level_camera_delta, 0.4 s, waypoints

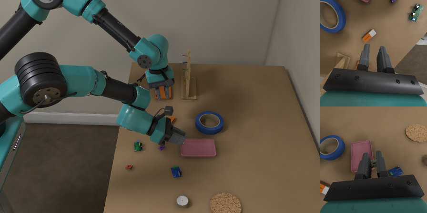R 75 881 858, 90 43 -9, -6 -10 -99, 15. L 14 828 1031, 15 97 -16, -97 12 -20, 20. Camera 984, 0 65 76, 100 0 0

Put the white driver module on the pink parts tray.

R560547535512495508486 L487476572499499491500
